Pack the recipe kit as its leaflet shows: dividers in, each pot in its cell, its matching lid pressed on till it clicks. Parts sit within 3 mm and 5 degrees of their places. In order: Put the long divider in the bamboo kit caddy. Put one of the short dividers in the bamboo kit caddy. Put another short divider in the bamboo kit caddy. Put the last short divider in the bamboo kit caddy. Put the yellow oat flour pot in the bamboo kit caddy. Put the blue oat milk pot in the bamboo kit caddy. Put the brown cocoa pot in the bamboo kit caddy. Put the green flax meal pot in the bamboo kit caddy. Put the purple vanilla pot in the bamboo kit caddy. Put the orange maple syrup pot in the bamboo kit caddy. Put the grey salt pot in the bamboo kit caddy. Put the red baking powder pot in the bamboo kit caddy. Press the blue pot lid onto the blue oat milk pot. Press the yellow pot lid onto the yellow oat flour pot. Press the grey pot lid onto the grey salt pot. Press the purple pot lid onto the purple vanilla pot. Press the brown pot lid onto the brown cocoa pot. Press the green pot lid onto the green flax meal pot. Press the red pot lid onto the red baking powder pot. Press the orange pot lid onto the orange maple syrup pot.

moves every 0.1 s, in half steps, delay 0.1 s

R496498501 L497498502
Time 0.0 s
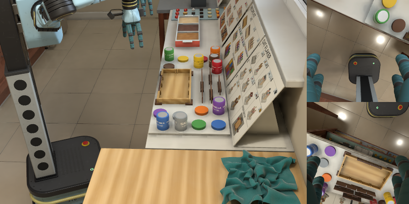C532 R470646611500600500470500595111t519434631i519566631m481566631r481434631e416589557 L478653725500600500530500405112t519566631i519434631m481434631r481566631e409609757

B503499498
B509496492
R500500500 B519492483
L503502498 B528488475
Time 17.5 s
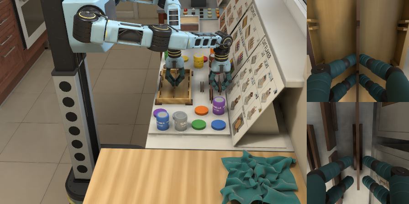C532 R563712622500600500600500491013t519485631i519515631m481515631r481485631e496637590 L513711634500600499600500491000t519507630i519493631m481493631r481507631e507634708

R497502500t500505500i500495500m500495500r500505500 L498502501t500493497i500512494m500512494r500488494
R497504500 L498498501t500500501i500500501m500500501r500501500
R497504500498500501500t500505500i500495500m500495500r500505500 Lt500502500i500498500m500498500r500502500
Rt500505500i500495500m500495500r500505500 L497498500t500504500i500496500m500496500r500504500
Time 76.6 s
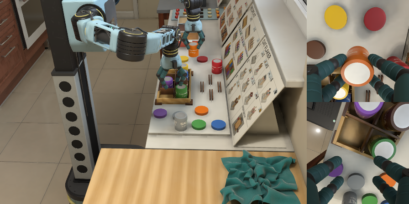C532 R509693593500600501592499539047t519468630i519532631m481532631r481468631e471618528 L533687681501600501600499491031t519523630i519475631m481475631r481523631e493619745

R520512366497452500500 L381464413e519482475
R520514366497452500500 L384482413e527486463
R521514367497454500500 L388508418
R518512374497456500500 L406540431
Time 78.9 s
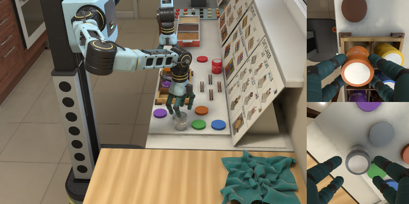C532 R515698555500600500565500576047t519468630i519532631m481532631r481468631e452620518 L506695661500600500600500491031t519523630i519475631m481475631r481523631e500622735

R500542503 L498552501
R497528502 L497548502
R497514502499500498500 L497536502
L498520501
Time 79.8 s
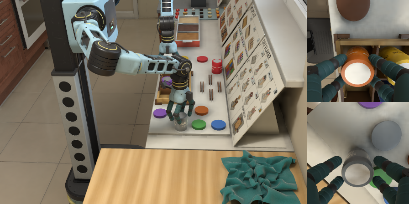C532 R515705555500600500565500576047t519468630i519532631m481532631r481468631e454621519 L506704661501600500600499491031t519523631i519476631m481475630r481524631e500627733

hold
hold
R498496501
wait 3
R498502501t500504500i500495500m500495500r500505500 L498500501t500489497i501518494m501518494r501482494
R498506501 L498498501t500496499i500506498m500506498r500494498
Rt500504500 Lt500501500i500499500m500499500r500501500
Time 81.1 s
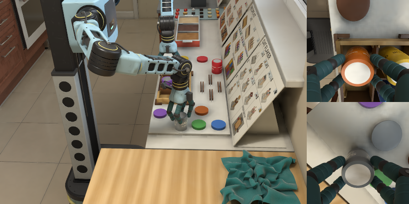C532 R515705555500600500565500576036t519474631i519526631m481527631r481473631e454622519 L507704660501600500600499491038t519527631i519472631m481472630r481527631e500627734

R486452557500532500500t500508498i500486496m500486496r500515496 L508430504i500497500m500498500r500503500
R478456586500546500500t500513496i500479493m500479493r500523493 L536432507
R474464606500554500500t500514495i500478492m500477492r500524491e540486519 L570446512
R470474617501558502500t499514496i500477492m500477492r500525491 L601474515
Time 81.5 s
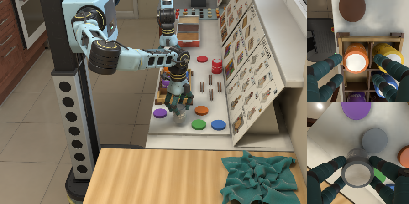C532 R514698563500600500575500566032t519476630i519524631m481525631r481475631e455620519 L508694661501600500600499491047t519532631i519468631m481468630r481532631e500621735

R469480623501560502500r500524491 L618494517
R467484624501560502500 L624508520m500500501
R466484625500560500500 L626512521
R466486625502560499500e580494560 L626514521
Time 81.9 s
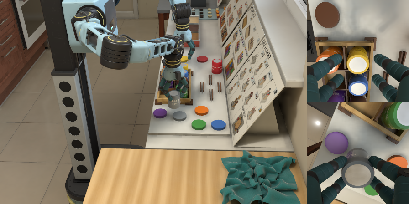C532 R508694585500600499594500534031t519476630i519524631m481525631r481475631e468619526 L529692664500600500600500491047t519532631i519468631m481468631r481532631e501621732

R467488624502560499500 L626514521
R470496612503556500500 L626514518
R474504594503548500500 L625514517
R482506562503532500500 L614514516
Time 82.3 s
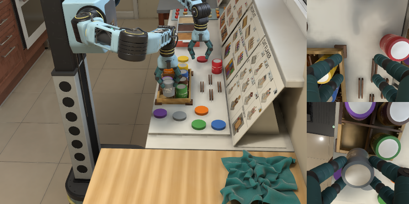C532 R504693602500600499600500505031t519476630i519524631m481525631r481475631e477618534 L547694666499600500600501491047t519532631i519468631m481468631r481532631e503623727

R489504531 L595512515
L563506509
R497500502
L508502501500500497500
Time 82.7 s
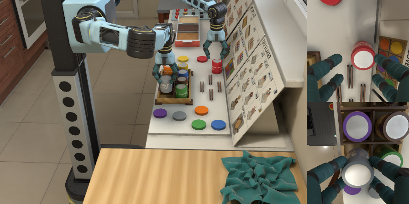C532 R502694610500600500600500491031t519476630i519524631m481525631r481475631e482619539 L565696669499600499600500491047t519532631i519468631m481468631r481532631e507626717

hold
hold
hold
hold
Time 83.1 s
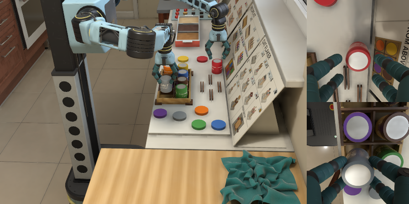C532 R502694610500600500600500491031t519476630i519524631m481525631r481475631e482619539 L566696669500600500600500491047t519532631i519468631m481468631r481532631e507626716

L498498501
hold
R499500498
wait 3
R496512498 L497520500
R494526499 L497542500
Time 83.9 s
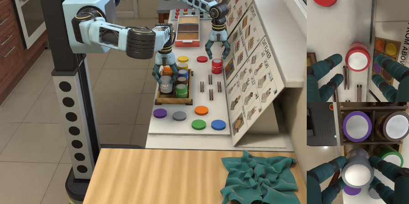C532 R502694610500600500600500491031t519476630i519524631m481525631r481475631e482619539 L566696669500600500600500491047t519532631i519468631m481468631r481532631e507626717

R496544498 L497552500
R497552500 L498546501
R497548500 L498528501
R497536500
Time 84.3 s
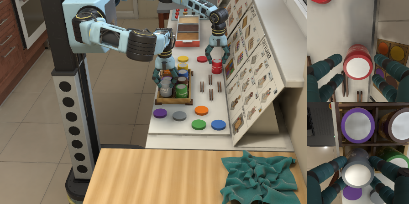C532 R502700610500600500600500491031t519476630i519524631m481525631r481475631e482622539 L566703669500600500600500491047t519532631i519468631m481468631r481532631e507629715

R497520500
L497500500
hold
hold
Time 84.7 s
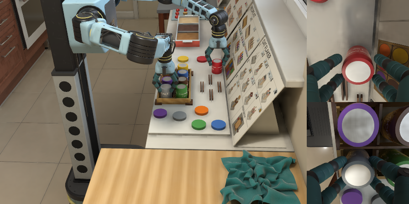C532 R502704610500600500600500491031t519476630i519524631m481525631r481476630e483625540 L566705669500600500600500491047t519532631i519468631m481468631r481532631e507630714

hold
hold
R497500500t500507499i500488497m500488497r500512497 L498500501t500495500i500505500m500505499r500495500
R498498501t500499500i500499500m500499500r500499500 L500504503501502502500m500505499
Rt500498500i500502500m500502500r500498500 Lm500505500
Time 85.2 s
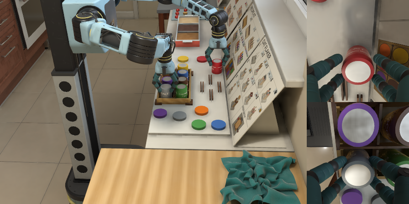C532 R502704610500600500600500491033t519475630i519525631m481525631r481474631e483624540 L566705669500600500600500491041t519529631i519471631m481471631r481529631e507630714

R498496501t500496500i500504500m500504500r500496500 L498500501t500496500i500504500m500504500r500495500
R497486500t500495500i500506500m500505500r500496500 L497486500t500496500i500504500m500504500r500495500
R497472500t499494500i500506500m500506500r500495500 L493470498t500496500i500504500m500499500r500500501e501480502
R500448497t499497500i500504500m500503500r500497500 L479450493t500496499i500508498m500509498r500492498
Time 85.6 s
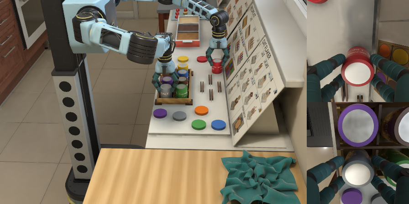C532 R502703610500600500600500491042t519471630i519529631m481529631r481471631e483624540 L566705669500600500600500490036t519526631i519473631m481473631r481526631e507630714

R505430491 L462434487t500490497i500518495m500519495r500482495
R528438468 L436432476r500482494
R553458444 L413436466t499489497i500518494m500519494r500480494
R574490419 L394448458t499487496i500520493m500521493r500478492
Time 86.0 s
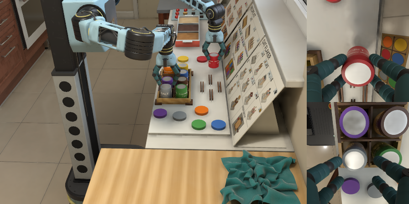C532 R504693607500600500600500491047t518469630i519532631m481531631r481468631e481620537 L560695666500600500600500490032t519524630i519476631m481475631r481525631e506625718

R586512408 L388458453t499486496i500522492m500523492r500476491
R591526402e480506480 L382466453e497488515
R591532402e489506489 L382468453e496480511
R591534399 L380470454
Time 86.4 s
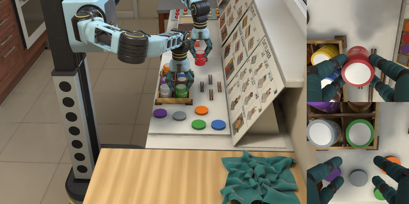C532 R520696590499600501600501491047t518469630i519532631m481531631r481468631e475620532 L539688658501600500600499490032t519524630i519476630m481475631r481524631e504620725

R589532400 L382468453
R589534400 L379472452
R591534402 L382478453
R592534400 L384502456
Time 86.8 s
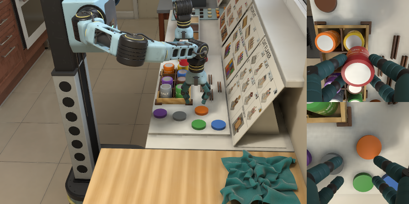C532 R535701573499600501600501491047t518469630i519532631m481531631r481468631e476622532 L520683650501600500600499490032t519524630i519476630m481475631r481524631e504616724

R592532403 L394528458
R581530412 L420556469
R567524427 L448568479
R543516454 L474554492
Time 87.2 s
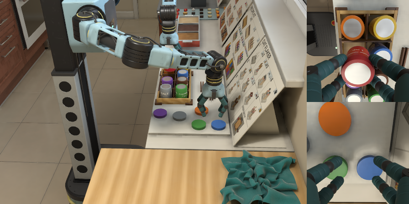C532 R550706558499600501600501491047t518469630i519532631m481531631r481468631e480627537 L506690644500600501600500490032t519524630i519476630m481475631r481524631e506620719

hold
hold
hold
hold
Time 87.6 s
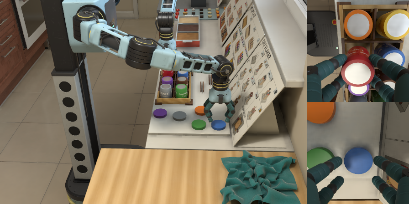C532 R552708555500600500600500491047t518469630i519532631m481531631r481468631e481628539 L505694644500600500600500490032t519524630i519476630m481475631r481524631e506622718

hold
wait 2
R498498504
hold
hold
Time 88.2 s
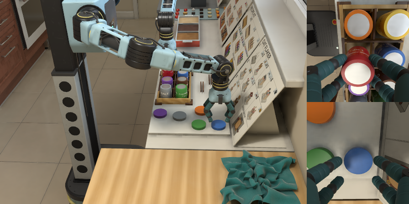C532 R552708556500600500600500491047t518469630i519532631m481531631r481468631e481628539 L505694644500600500600500490032t519524630i519476630m481475631r481524631e506622718

R500516503t500495500i500504500m500505500r500495500 L500516500499498498500e501500492
R501532504498498501500 L499532498e501510489
R499544506m500504500 L499548498
R498540504 L498554501
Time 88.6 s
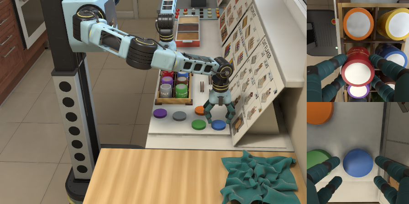C532 R553711556499600500600501491054t518465630i519535631m481535631r481465631e482629540 L505697644500600500600500491032t519524630i519476630m481475631r481524631e506622718

R497528502499500498500 L498548501
R498512501 L497536502
L498520501
hold
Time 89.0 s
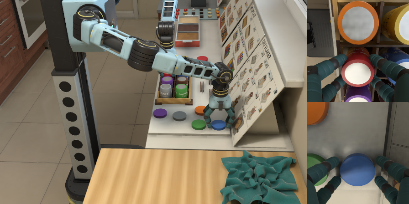C532 R553715556500600500600500491055t518464630i519535631m481536631r481464631e483631542 L505704643500600500600500491031t519524630i519476630m481475631r481524631e506626717

hold
hold
R497502500t500505500i500495500m500495500r500505500 L498502501t500493498i500511497m500512497r500488497
R497504500 L497500502t500501500i500500501m500500501r500501500
R497504500503502500500t500505500i500495500m500495500r500505500 Lt500502500i500498500m500498500r500502500
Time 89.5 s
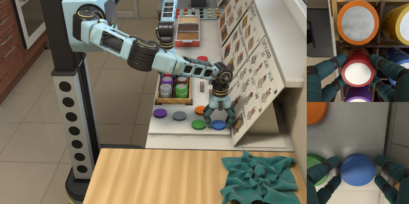C532 R553716556500600500600500491053t518465630i519535631m481535631r481464631e483631542 L505705643500600500600500491032t519524630i519476630m481475631r481525631e506626717

R497502500t500504500i500495500m500495500r500505500 L498498501t500504500i500496500m500496500r500504500
Rt500504500i500495500m500495500r500505500 L498488501t500505500i500494500m500495500r500505500
R496498501500500500500t500499500i500500501m500499500r500499500 L498472501t499506501i500494500m500495500r500505500
R495488504t500504500i500492499m500492499r500507499 L498446504502508499500t499503501i500496500r500503500
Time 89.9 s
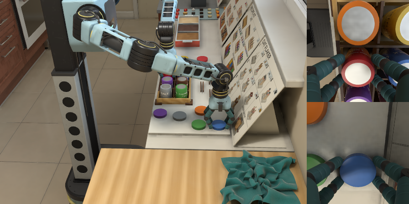C532 R553716556500600501600500491044t518470630i519530631m481531631r481469631e483632542 L505704644500600500600500491040t519528630i519472631m481471631r481529631e506626717

R494476512t500510498i500483496m500483496r500516497 L501430512500518500500m500498500
R487464533t500514497i500477493m500478494r500523494 L510436538500534500500
R478458560 L521456570500544500500
R466456590i500479494 L529484596500552500500
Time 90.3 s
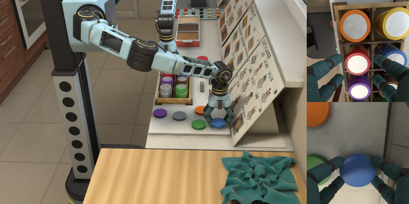C532 R552714557500600501600500491040t518471630i519528631m481529631r481471631e482630540 L506695645501600500598499483047t518531631i519468631m481468631r481532631e506622720

R459458613i500480494 L533506611500554500500
R455460624e514476512 L535522617502554499500
R454462627 L537526619502554499500
R453464628 L537528619502554499500e441498581
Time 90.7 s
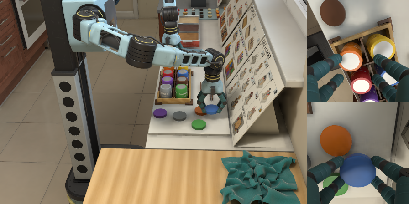C532 R546706576500600500600500491040t518471630i519528631m481529631r481471631e483625540 L512695664501600499587499451047t518531631i519468631m481468631r481532631e497620739

R451464629 L537528619503554500500e441500571
R451466629 L535528617502554499500e441498564
R453466628 L535530617502554499500
R453466628 L537530616502554499500
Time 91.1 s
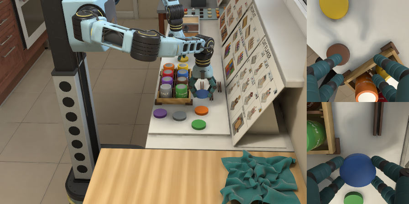C532 R539701595500600500600500491040t518471630i519528631m481529631r481471631e486623544 L517699681500600499571499429047t518531631i519468631m481468631r481532631e489620749

R453466628 L536532614502554499500
R452466627 L531534602502550499500
R452466627e533490575 L525536584502544499500
R452472627e532488584 L516526553502530499500
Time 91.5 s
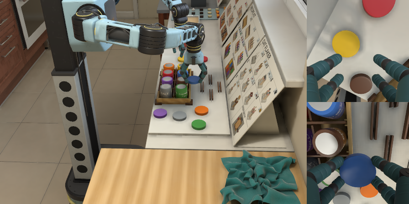C532 R531695619500600500600500491040t518471630i519528631m481529631r481471631e493622556 L524705702500600499543499410047t518531631i519468631m481468631r481532631e478621758

R453480622
R460504605
R469524577
R482528545
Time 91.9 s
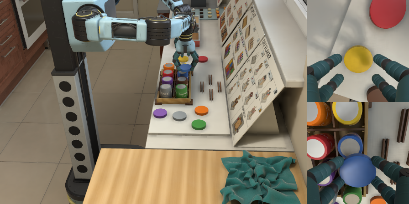C532 R524692637500600500600500491040t518471630i519528631m481529631r481471631e496621567 L526708707500600499534499406047t518531631i519468631m481468631r481532631e477622758

R490518520
hold
hold
hold
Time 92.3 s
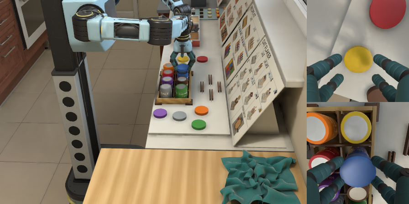C532 R522696643500600500600500491040t518471630i519528631m481529631r481471631e497623572 L526708707501600500534500406047t518531631i519468631m481468631r481532631e477622758

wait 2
R496498495
R498498494 L498498497
hold
R499500496
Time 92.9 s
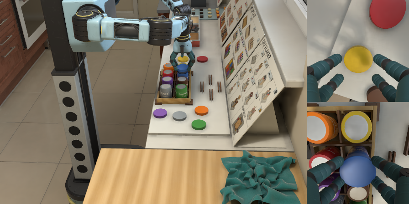C532 R522696642500600500600500491040t518471630i519528631m481529631r481471631e497623572 L526708707501600500534500406047t518531631i519468631m481468631r481532631e477622758

R498500497
hold
hold
R496508498 L499504498500468500500t500505500i500496500m500496500r500504500
R496516498t500520494i500470488m500470489r500532488 L499508498501438502500
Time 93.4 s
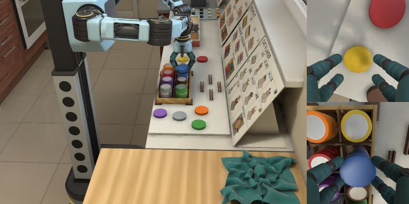C532 R522696642500600500600500491040t518471630i519528631m481529631r481471631e497624572 L526708707501600500537500407049t518532631i519467631m481468631r481532631e477622758

R496524498t500525491i500463483m500463484r500538483 L499514498501412502500r500504500e511500494
R499528498i500462482r500539482 L499514498500404500500m500498500
R497536500m500462483 L500514497500402500500
R496542498 L499514498500402500500
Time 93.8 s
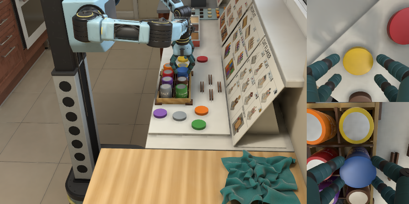C532 R522701642500600500600500491038t519473630i519527631m481528631r481472631e497626572 L526710707500600500578500438055t518536631i519464631m481465631r481536631e479623757

R496534498 L498514497500402500500
L499516498500406500500
R498514497e500500503 L502516499500432500500
R498506497 L502516499
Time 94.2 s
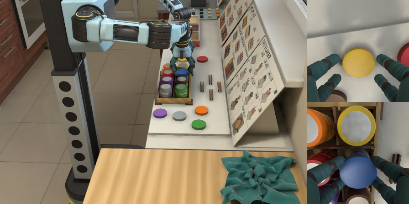C532 R522702642500600501600500491037t519474629i519528631m481528631r481473630e497627572 L526713707500600500599500486055t518536631i519464631m481464631r481536631e479624757

R498504497 L502516499
L499514498
hold
hold
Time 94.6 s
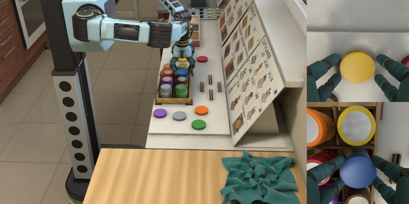C532 R522702642500600500600500491037t519474629i519527631m481528631r481472630e497626572 L526715707500600500600500491055t518536631i519464631m481464631r481536631e480625756

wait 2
R498502497t500512497i500479494m500479494r500520494 L497502500t500495500i500505500m500505500r500495500
R498500497t500501500i500499500m500501500r500499500 L497504500
Rt500498500i500502500m500502500r500498500 L497504500t500495500i500505500m500505500r500495500
Rt500496500i500504500m500504500r500496500 Lt500495500i500505500m500505500r500495500
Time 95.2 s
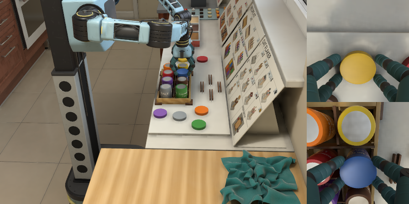C532 R522702642500600500600500491039t520473629i519529631m481529631r481471630e497626572 L526716707500600500600500491049t518533631i519467631m481467631r481533631e480625756

R499500498 Lt500495500i500505500m500505500r500495500
R499498498 L496500498t500498500i500501500m500501500r500501500
R497486500 L496490495t500495499i500508499m500508499r500492499
R498472497t499498501i500502500r500499500 L496478488t500489497i500516496m500516496r500483496
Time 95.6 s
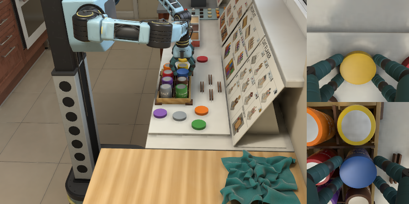C532 R522702642500600500600500491047t520469629i519532631m481533631r481468630e497626572 L526716707500600500600500491045t518531631i519470631m481470631r481531631e480625756

R497448492 L497460467t500485496i500522494m500523494r500477494
R496430482t499498501r500498500 L495450441
R493428452500502500500r500499501 L493442409i500521494m500522493
R491440421r500499501 L491440385
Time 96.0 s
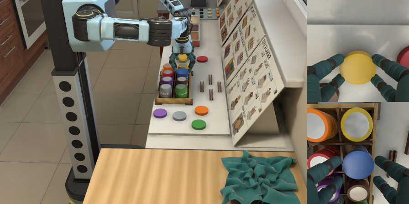C532 R522695641500600501600500491050t519467630i519534631m481533631r481467630e497623570 L526711703500600500600500491040t519528630i519472631m481471631r481529631e481624756

R488472393498504501500m500501500e472476405 L491440368
R485502380498504501500e463490400 L489440362
R483524374498506501500e455498400 L489442359
R484534373e447508402 L488450365
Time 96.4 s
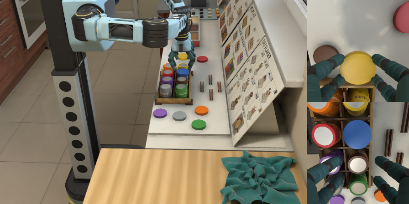C532 R521689627500600501599500489051t518466631i519534631m481533631r481466631e493619556 L525701683500600500600500491040t519529630i519472631m481472631r481529631e491622747

R484538373498504501500e442506406 L489470382
R484540373498504501500 L491492403e545496422
R484540375498504501500 L495504441e526502452
R484538375498504501500 L495504471
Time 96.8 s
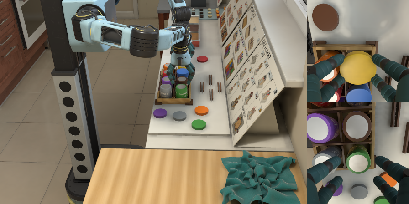C532 R518695606500600500599500487051t518466631i519534631m481534631r481466631e483620540 L523696663500600501600500491040t519529630i519472631m481472631r481529631e501621733

R484540378500504500500 L497502492
R483540381500504500500
R486542394499504498500
R488544413497504500500
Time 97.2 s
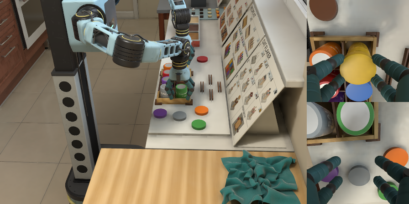C532 R516701585500600501599500484051t518466631i519534631m481534631r481466631e471622528 L523696659500600500600500491040t519529630i519472631m481472631r481529631e502621730

R493532445
hold
R497504492
hold
